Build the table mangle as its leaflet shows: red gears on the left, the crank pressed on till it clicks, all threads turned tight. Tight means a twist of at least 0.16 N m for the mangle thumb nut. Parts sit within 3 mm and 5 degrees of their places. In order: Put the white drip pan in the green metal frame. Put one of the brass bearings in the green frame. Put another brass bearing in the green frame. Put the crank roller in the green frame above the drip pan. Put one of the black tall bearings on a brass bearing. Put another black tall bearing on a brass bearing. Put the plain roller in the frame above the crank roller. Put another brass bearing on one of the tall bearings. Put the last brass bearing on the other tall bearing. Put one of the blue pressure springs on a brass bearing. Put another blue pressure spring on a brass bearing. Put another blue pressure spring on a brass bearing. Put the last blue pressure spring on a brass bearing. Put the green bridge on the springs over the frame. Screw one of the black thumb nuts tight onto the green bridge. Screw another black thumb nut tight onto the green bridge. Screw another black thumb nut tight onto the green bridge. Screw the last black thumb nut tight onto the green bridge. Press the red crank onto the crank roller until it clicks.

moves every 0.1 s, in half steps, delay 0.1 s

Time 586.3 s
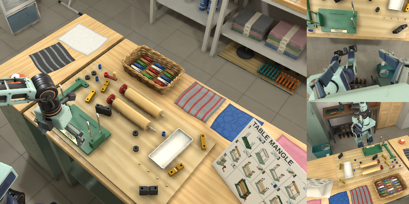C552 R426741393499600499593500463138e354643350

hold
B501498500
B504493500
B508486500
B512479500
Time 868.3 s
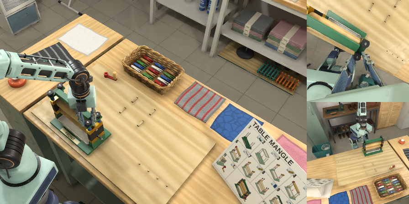C552 R442757424498600499600502509030e383641381

R492500474e466502503
R500498449
R509500458
R513500489
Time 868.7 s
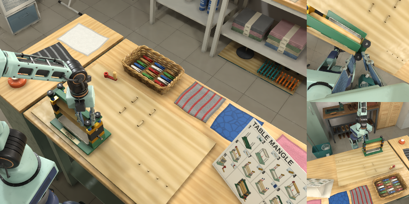C552 R441757422499600499600501509029e378641381

R510502530
R500502554
R494500545
R488498516
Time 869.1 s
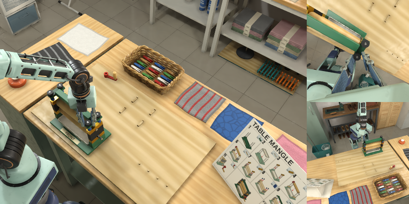C552 R442758424498600498600502509030e383641381

R491498476
R499500451501496498500
R505502473500478500500
R504500509499460502488
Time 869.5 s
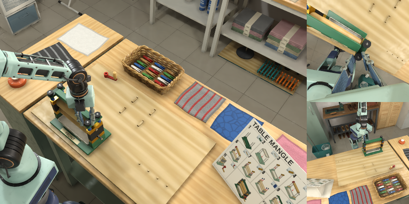C552 R441757422499600499599501510029e378641381

R504500521499468502500
hold
hold
hold
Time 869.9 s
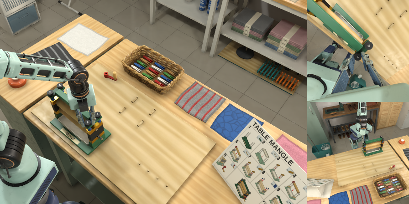C552 R441757423499600499596502529026e381641381

hold
R501500503501502498500
R501500503501516498500
R501500503500532500500
R502500501500538500500
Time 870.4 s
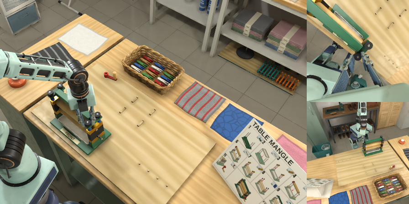C552 R441757423499600499597501525025e380641381

R503500499501538498500
R502500501501540498490
R502500501500538500500
R502500501500524500500
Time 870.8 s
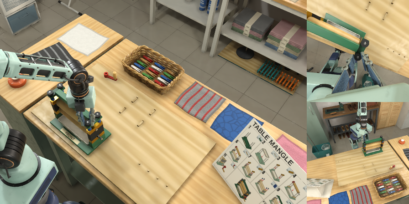C552 R441757423499600499600501497024e381641381

hold
hold
R502500501500502500515
hold
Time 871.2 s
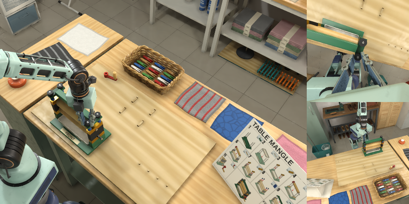C552 R441757423499600499599501487024e381641381

hold
hold
hold
hold
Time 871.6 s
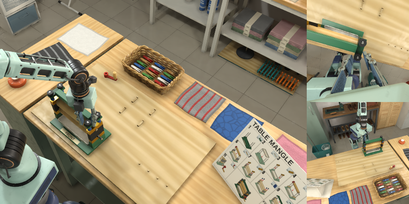C552 R442757423499600499599501486039e381641381

R500482500
R499466502
R498462511501504498500
R499466525503510499500e487502506
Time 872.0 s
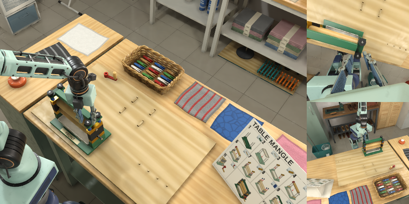C552 R441753424499600499599501486039e378641381

R501478552504520500500e512500507
R505492578505528499500
R503506595507534497500
R502514602508538498500
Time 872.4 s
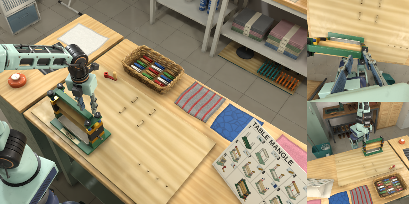C552 R442749439501600502594500466039e385641382

R503520604508540498500
R504522603508540495500
R504526603508538495500
R503528604510538495500
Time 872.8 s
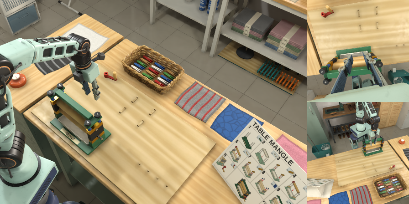C552 R442754462504600505580500440039e406644387

R504530603509538493500
R502530602506538494500
R502532602506538494500
R504534598507538492500
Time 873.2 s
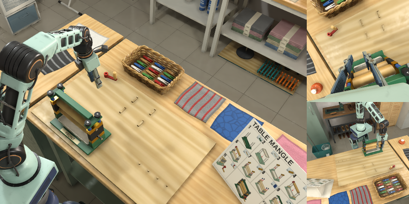C552 R443761483510599506560499420039e418652402

R504536598507538492500
R504538598506538494500
R504540598504538493500e511556591
R503542595505536491500e503564593
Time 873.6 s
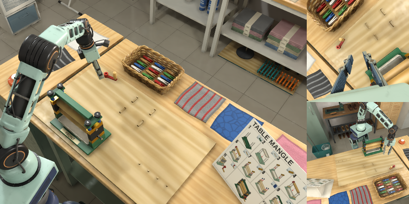C552 R443769505516599505534499406039e422663422

R503544593503534490500
R504546591502534492500
R504546582503530495500
R505546569503526495500
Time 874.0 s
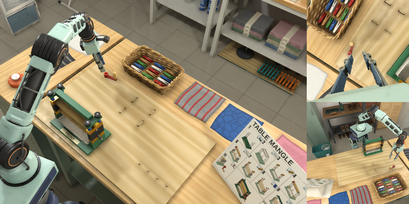C552 R444778522522598501512498401039e420675437

R503542553501522494500
R501538540501516494500
R502530524502508497500
R503520511
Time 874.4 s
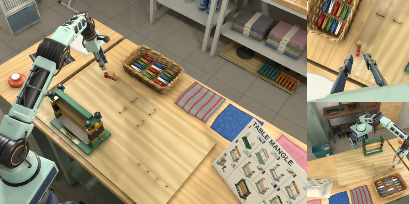C552 R444788533525597497497498400039e416693451

R501510505
hold
hold
R501498498
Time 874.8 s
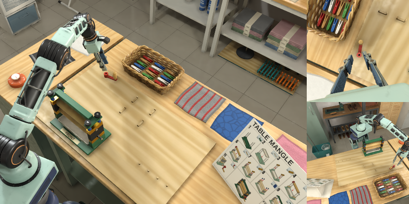C552 R444789534525597498497499400039e416694452

R501502498500502500500
R501514498500504500500
R498530499
R498544499500502500500
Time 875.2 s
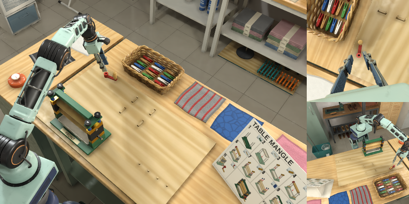C552 R444791533525597497496499400039e416694452

R500550500
R500546500
R500538500
R500528500
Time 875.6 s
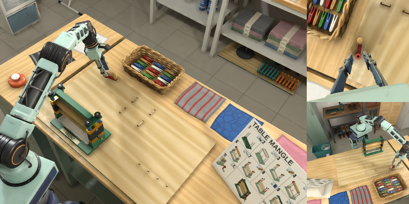C552 R444802533525597497495498400039e416700454

R500520500e509510501
hold
hold
R500500500
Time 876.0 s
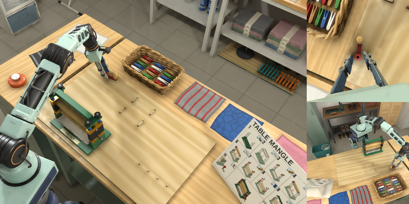C552 R444804533525597497495499400039e417701455

R500500500500500500471
hold
hold
hold
hold
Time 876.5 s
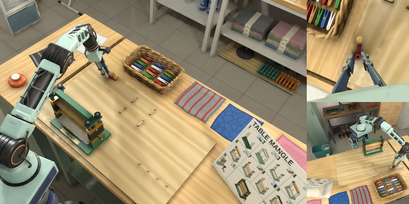C552 R444804533525597497495499400022e417701455

hold
hold
hold
R500482500
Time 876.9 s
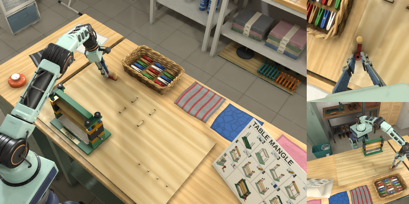C552 R444804533525597497495499400021e417701455

R500458500
R501428494501502503500
R502408485501502505500
R504400470503504511500
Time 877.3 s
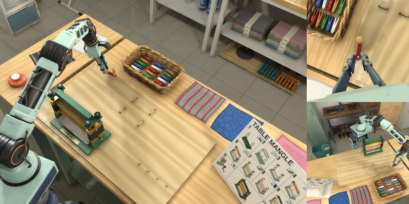C552 R444790532523597498494499400021e418692451

R504404458505506515500
R508410444505508519500
R510414433507510523500e538430420
R512422426510510527500
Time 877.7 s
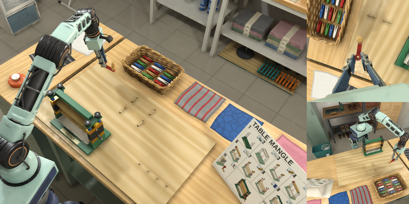C552 R446770521510599502488504401021e424676436

R513428419510510530500
R514434415509510531500
R513442412511510532500
R513448408514510532500
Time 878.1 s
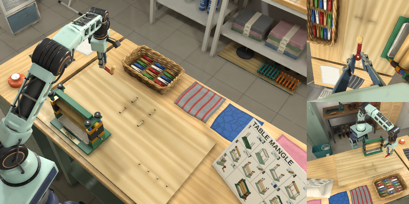C552 R449756503489599512479509403021e429663414

R514450403515512533500e517464394
R515456402517510534500
R516462403517508534500
R517466398519508535500
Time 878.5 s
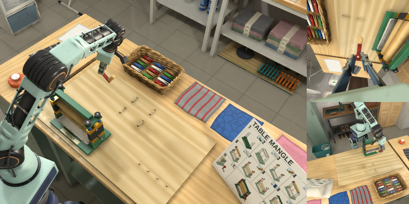C552 R451747485471592524470515406021e431656396

R515470397520508533500
R515474397522508534500
R516478395523508532500e511504420
R519484395525506532500
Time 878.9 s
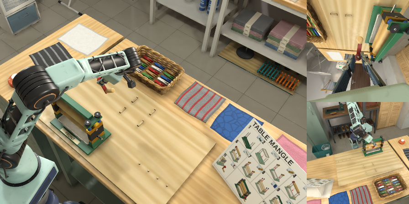C552 R455739460450575543458522412021e430653373

R518490392525506532500
R518498392526504530500
R517506394527504528500
R516516395527502528500e539552419
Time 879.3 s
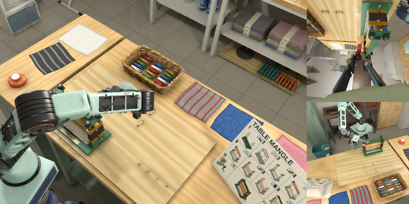C552 R459738440440556557449529419021e433656361

R517528398527502525500e545564417
R518546408524502522500e548574424
R513566419522502518500
R508584444514500511500
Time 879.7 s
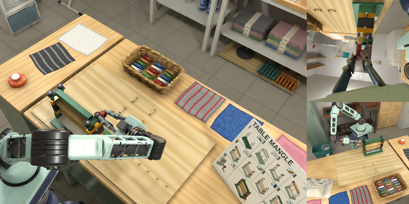C552 R462746418434531568441535427021e442670343

R506598466508500507500
R503606488e545576480
R502608497
R500600500499500497500
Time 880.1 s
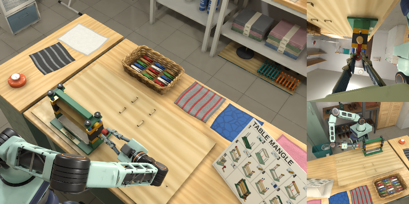C552 R463767412432523570439536429021e453688335

R500594500
R500578500
R500564500
R500542500498500499500e509532496
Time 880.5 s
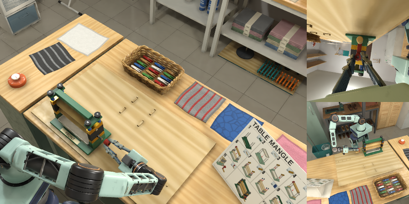C552 R463788412432523570440537429021e461704335

R501528498
R501514498
hold
hold
